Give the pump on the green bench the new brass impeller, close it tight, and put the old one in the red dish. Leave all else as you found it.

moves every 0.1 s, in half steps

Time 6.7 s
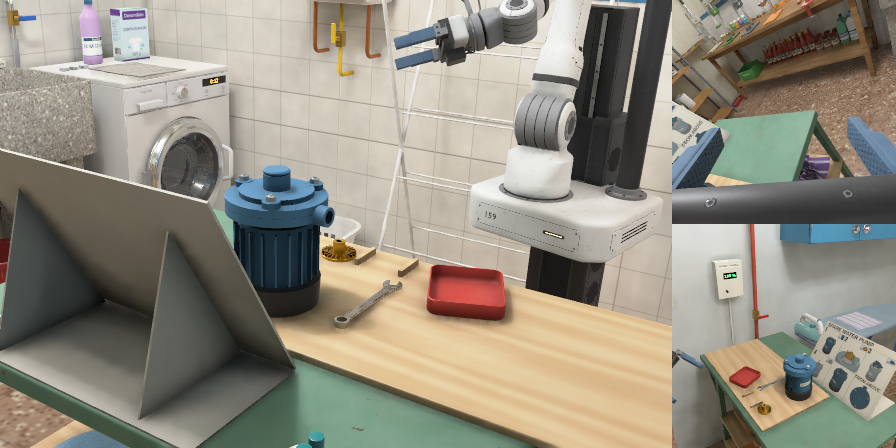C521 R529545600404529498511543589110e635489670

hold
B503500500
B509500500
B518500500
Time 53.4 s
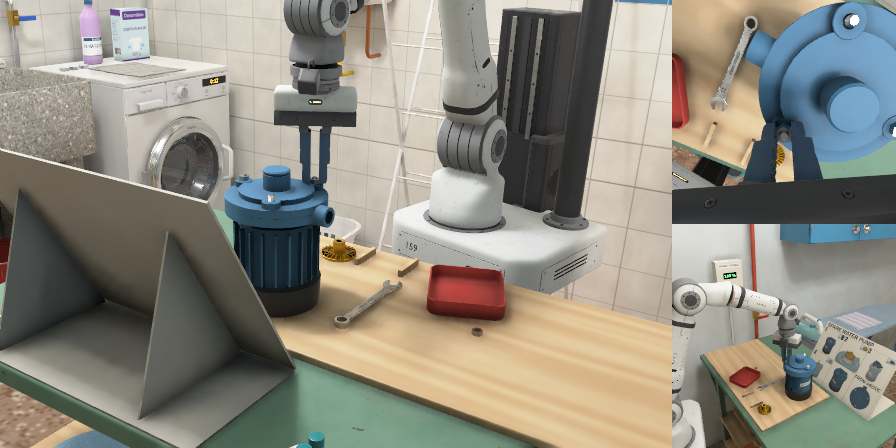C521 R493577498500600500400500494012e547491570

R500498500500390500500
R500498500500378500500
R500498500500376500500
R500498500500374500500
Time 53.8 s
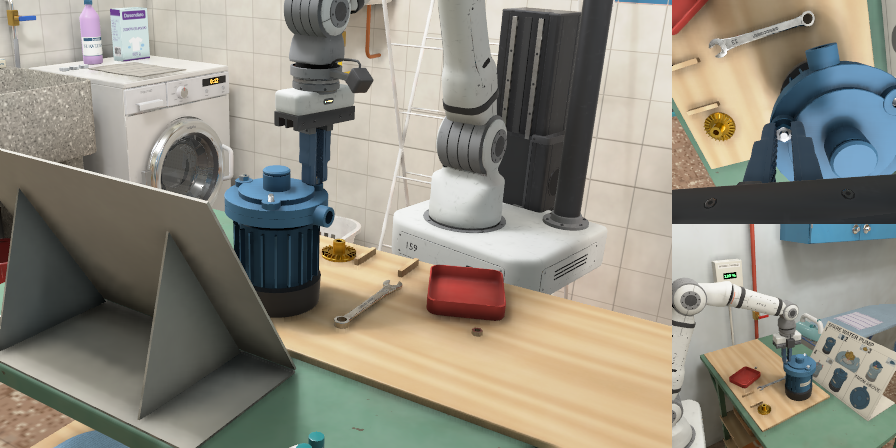C521 R493577498500600500439500421012e547491570

R500498500500374500500
R500498500500376500500
R502498501500376500500
R502498501500374500500
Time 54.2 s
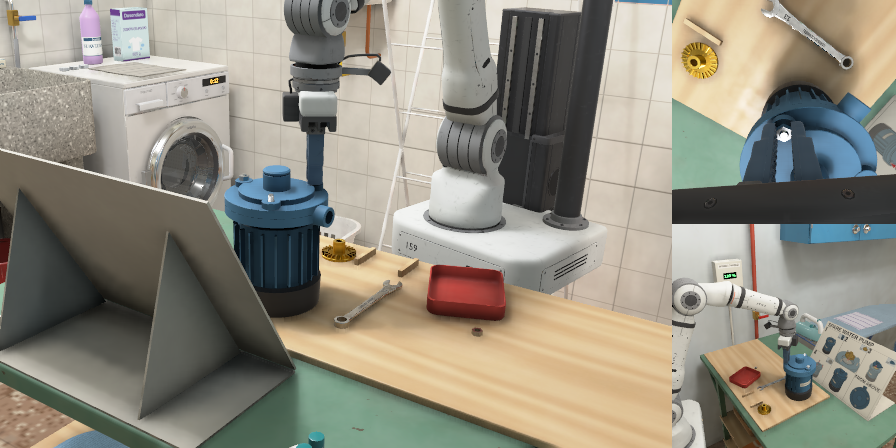C521 R493577498500600500510500401012e547491570

R502498501500374500500
R502498501500374500500
R502498501501376498500
R502498501501376498500
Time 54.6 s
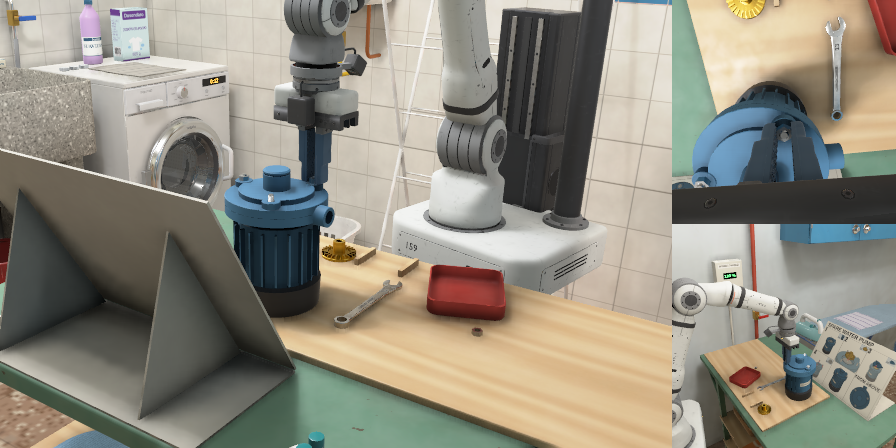C521 R493577498500600500588500453012e547491569

R502498501500376500500
R502498501500374500500
R502498501500374500500
R500498500500374500500
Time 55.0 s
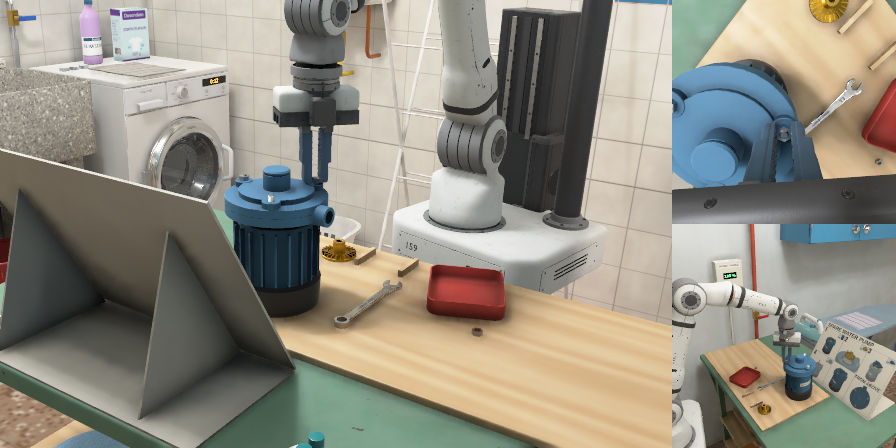C521 R493577498500600500592500538012e547491569

R500498500500376500500
R500498500500376500500
R500498500500374500500
R500498500498374499500
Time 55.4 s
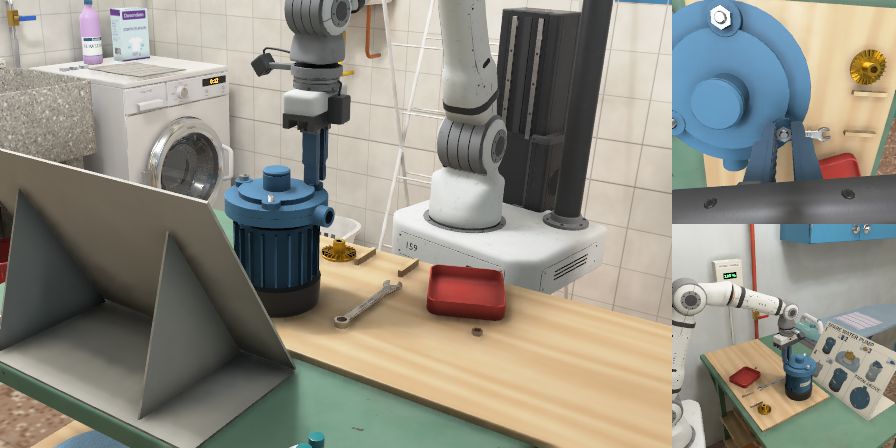C521 R493577498500600500530500595012e547491569

R500498500498374499500
R500498500500376500500
R500498500500402500500
R500498500500448500500
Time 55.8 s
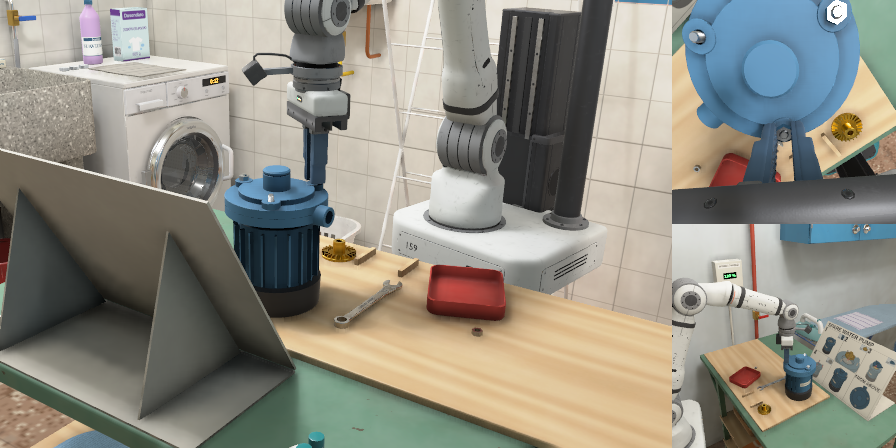C521 R493577498500600500457500590012e547491569

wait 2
R500498500500500500500
hold
R500498500500500500510
R500498500500500500509
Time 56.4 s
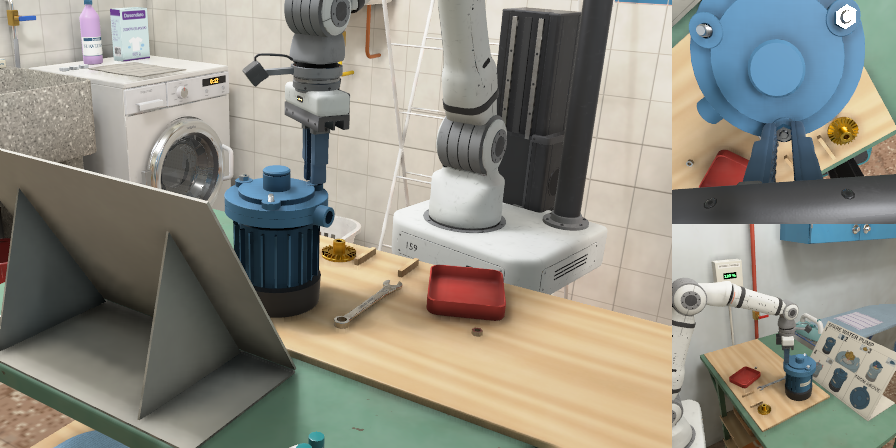C521 R493577498500600500455499589012e547491569

hold
hold
R500500500500508500500
R500500500500548500500
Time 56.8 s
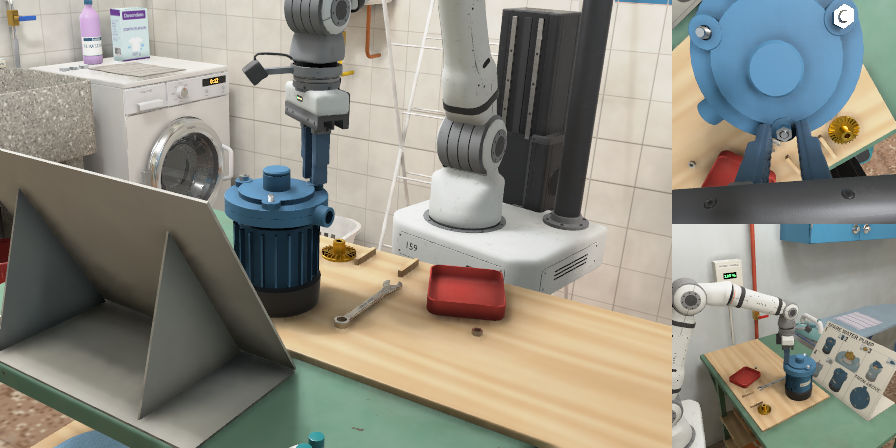C521 R493576498500600500459500591021e547491569

R500500500500592500500
R500500500500620500500
R500500500500626500500
R502500501500626500500
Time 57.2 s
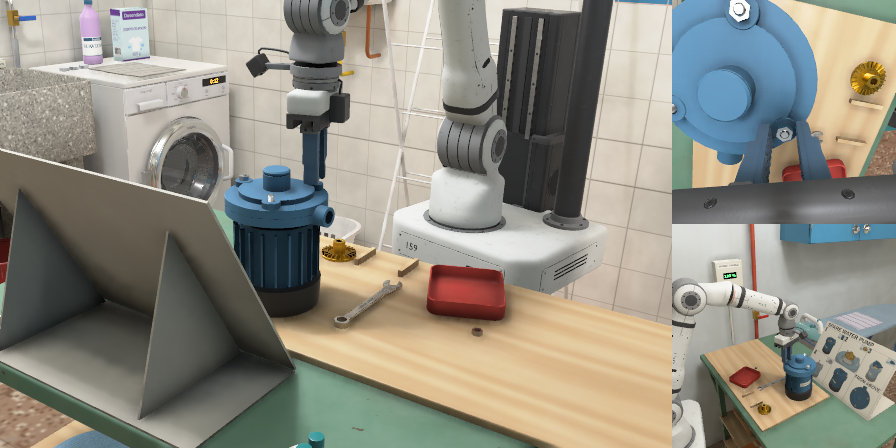C521 R493576498500600500538500592021e547491569

R502500501500624500500
R500500500500624500500
R500500500502624501500
R500500500502626501500
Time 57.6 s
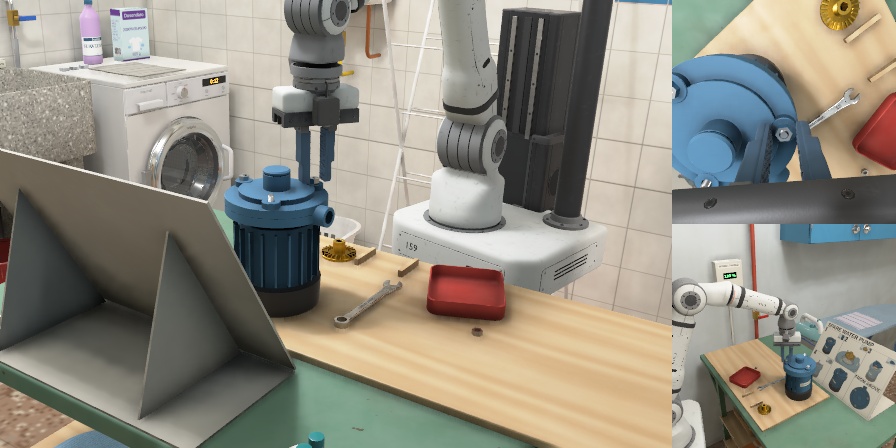C521 R493577498500600500595500531021e547491569

R500500500500626500500
R500500500500626500500
R500500500500624500500
R500498500500624500500
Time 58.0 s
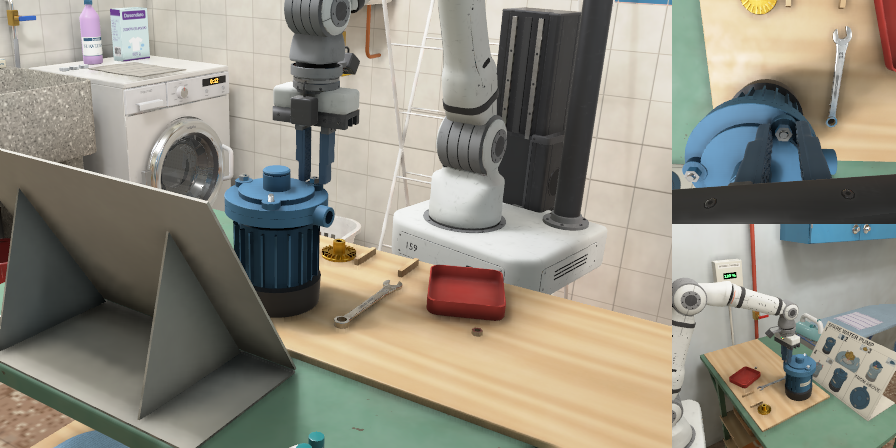C521 R493577498500600500585500447021e547491569

R500498500500626500500
R500500500500626500500
R500500500500624500500
R502500501500624500500
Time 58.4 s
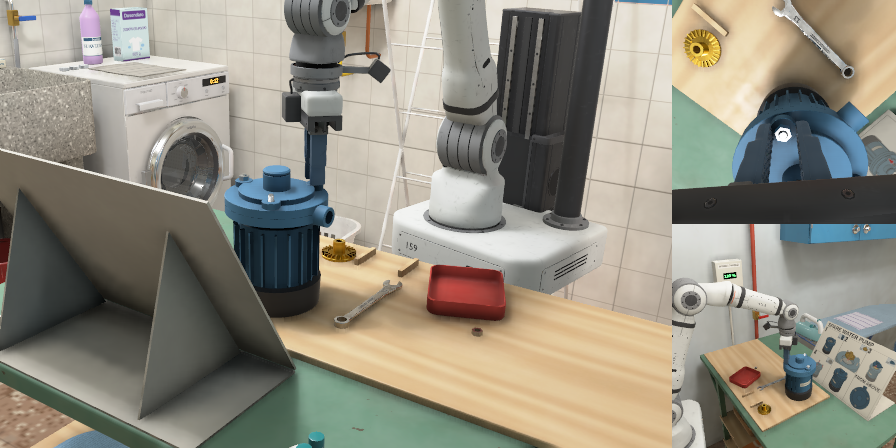C521 R493576498500600500514500401021e547491569

R500498500500626500500
R500500500500626500500
R500500500500626500500
R502500501500624500500
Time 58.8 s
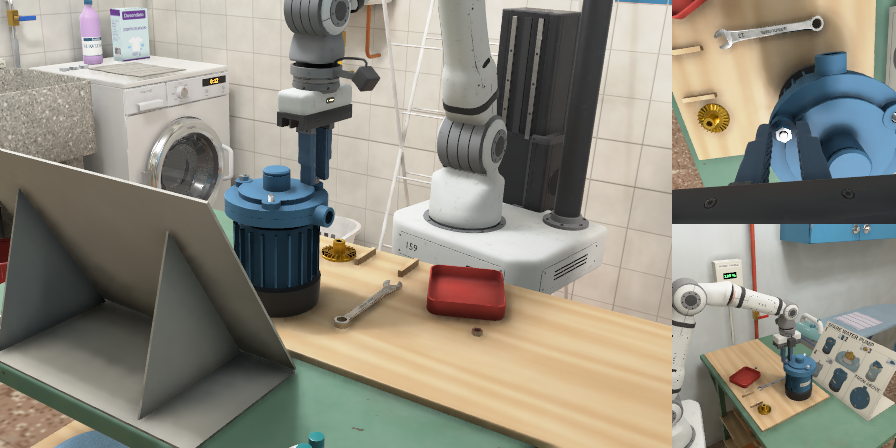C521 R493576498500600500433500426021e547491569

R500500500500624500500
R500500500500624500500
R500500500500618500500
R500498500500578500500
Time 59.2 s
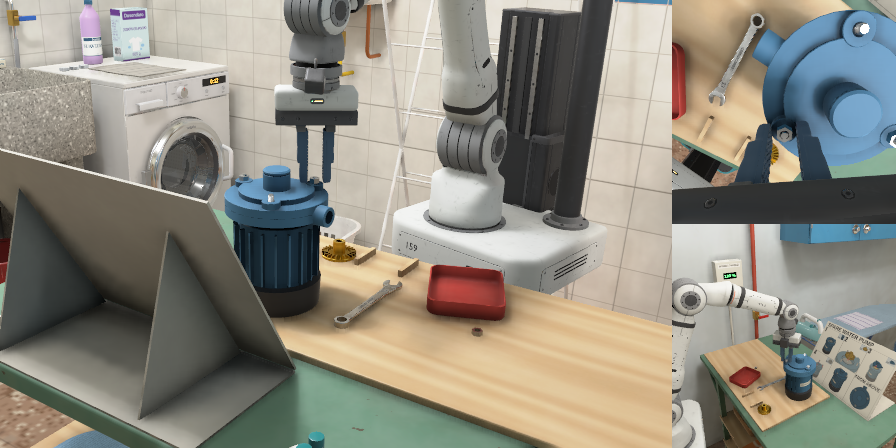C521 R494577498500600500400500499021e547491570

hold
hold
hold
R502500501500500500479
hold
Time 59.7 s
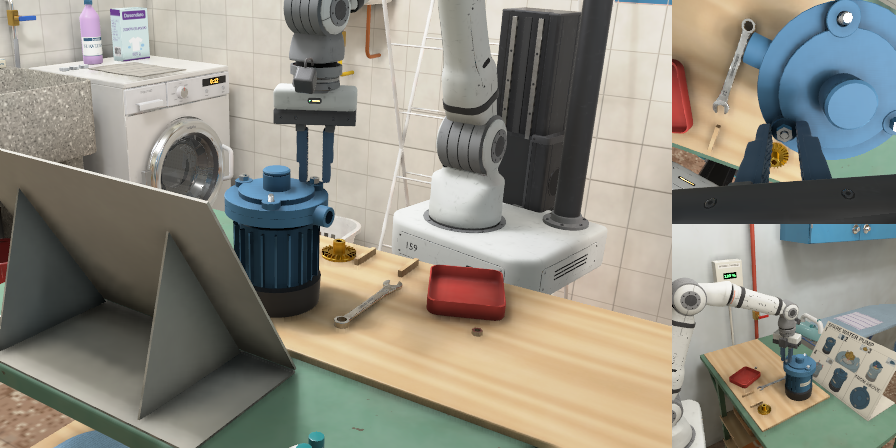C521 R494576498500600500400500505021e547491570

R500500500
hold
hold
hold
R500500500500492500500
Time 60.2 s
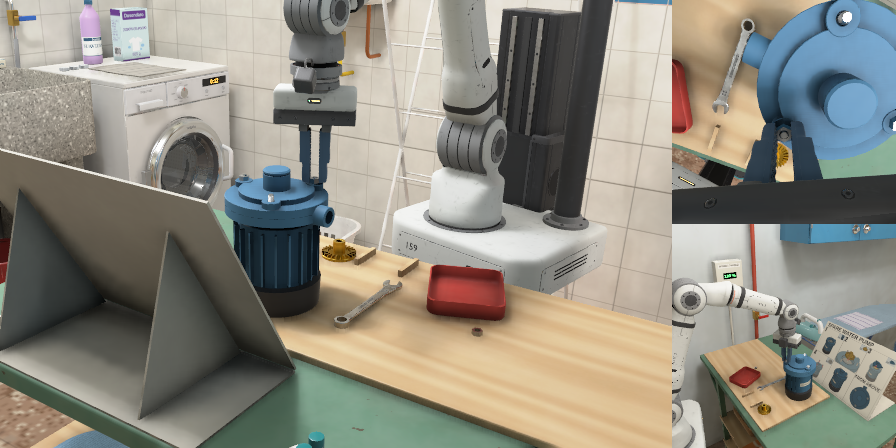C521 R493576498500600500400500505012e547491570

R500500500500452500500
R500500500500406500500
R500500500500380500500
R500500500500376500500
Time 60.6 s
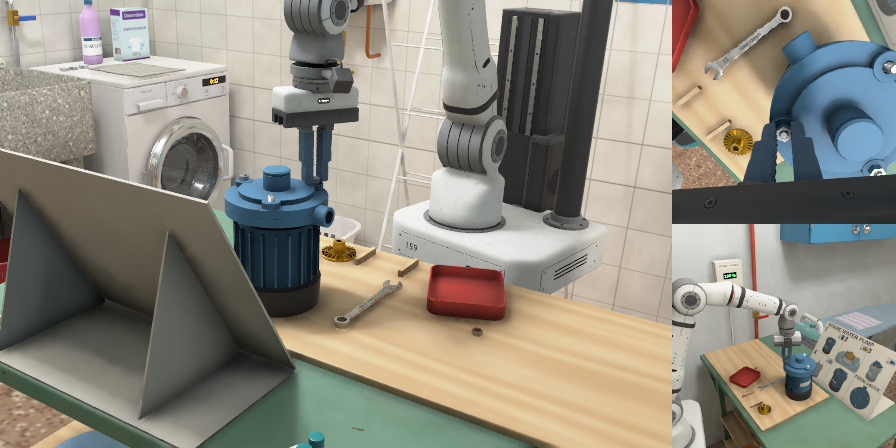C521 R493576498500600500417500444012e547491569

R500500500500376500500
R500500500498376499500
R500500500498374499500
R500500500500374500500
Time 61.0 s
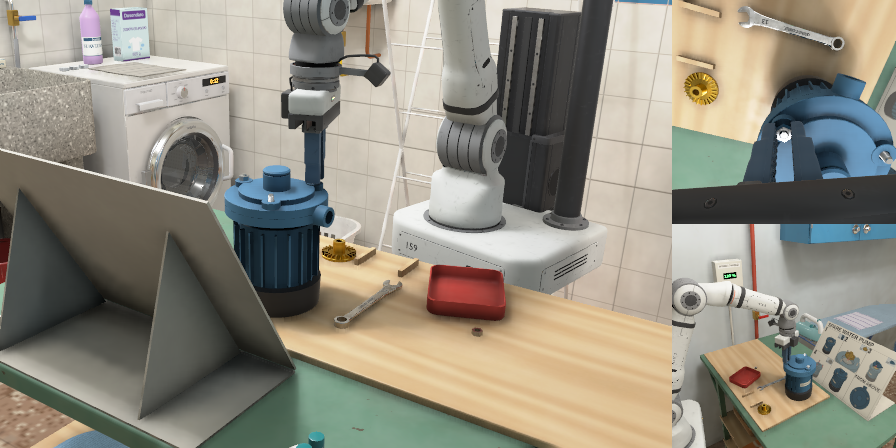C521 R493576498500600500489500401012e547491569

R500500500500374500500
R500500500500376500500
R500500500500376500500
R500500500500376500500
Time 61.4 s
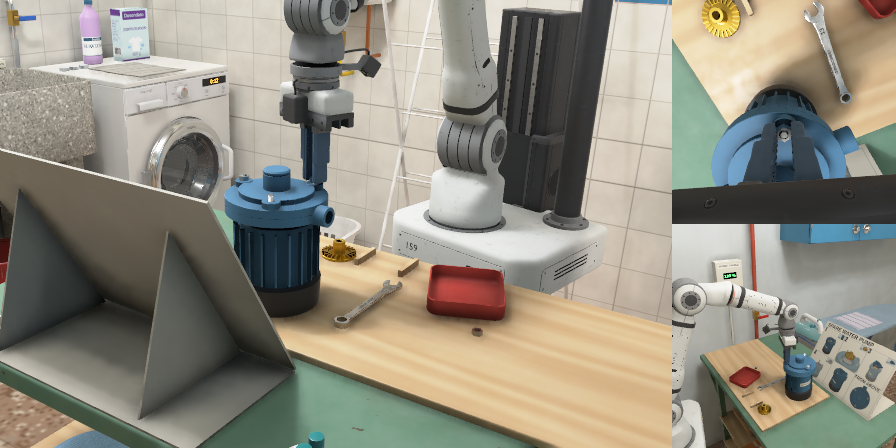C521 R493576498500600500569500427012e547491569

R500500500498374499500
R500500500498374499500
R500500500500374500500
R500500500500376500500
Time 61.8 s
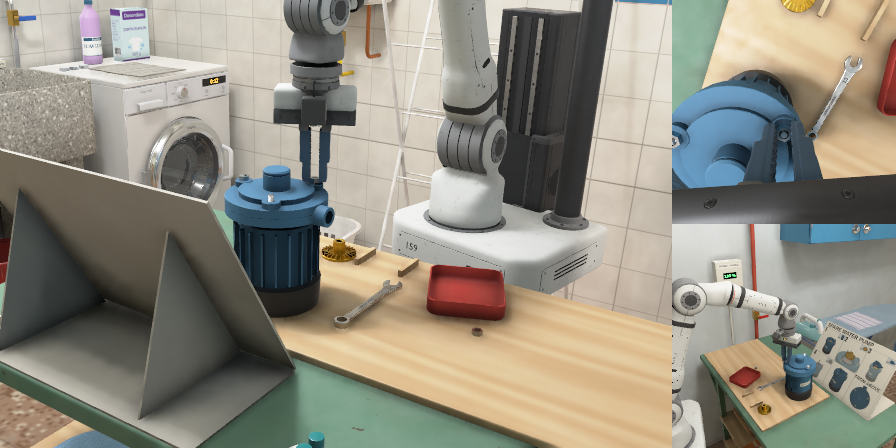C521 R493576498500600500600500506012e547491569

R500500500500376500500
R500500500500374500500
R500500500500374500500
R500500500500374500500
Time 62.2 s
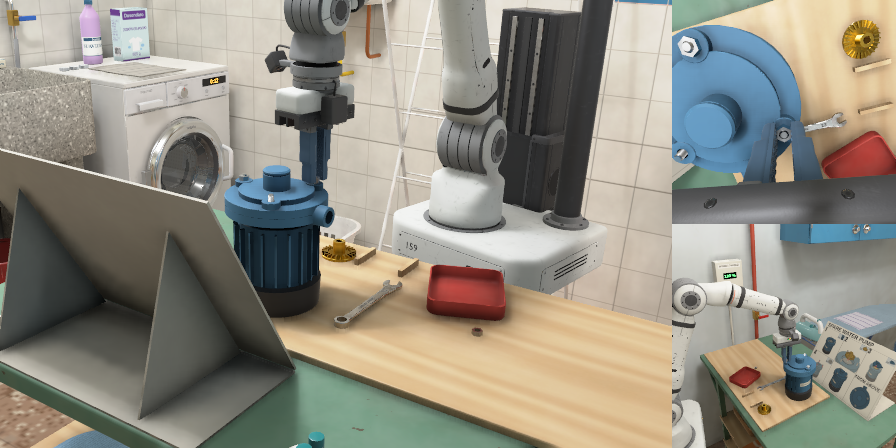C521 R493576498500600500559500581012e547491569

R500500500498376499500
R500500500498376499500
R500500500500376500500
R500500500500382500500
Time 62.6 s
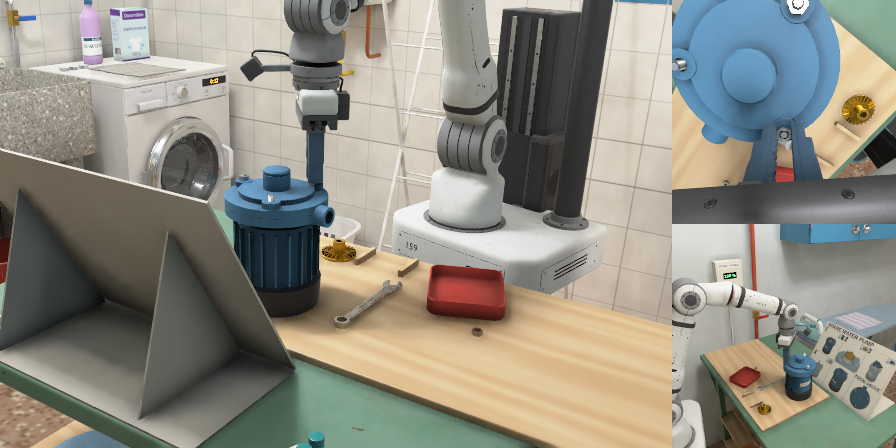C521 R493576498500600500477500597012e547491569

R500500500500422500500
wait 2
R500500500500500500500
hold
R500500500500500500510
R500500500500500500509
hold
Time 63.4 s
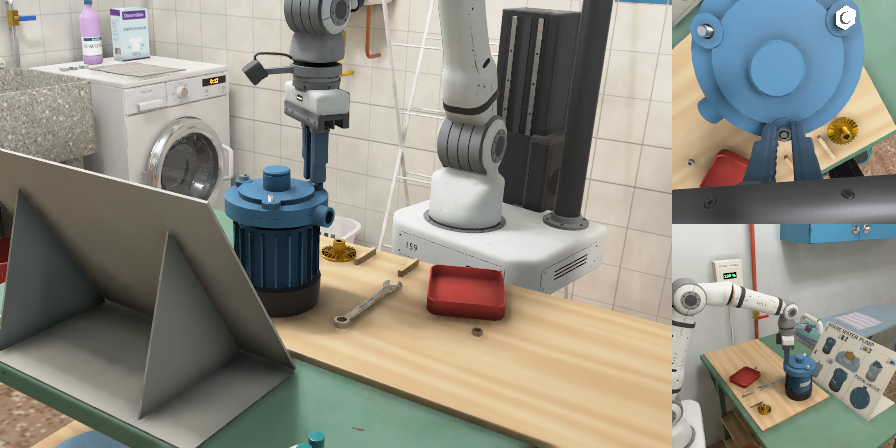C521 R493576498500600500455500589012e547491569

hold
hold
hold
R502500501500526500500
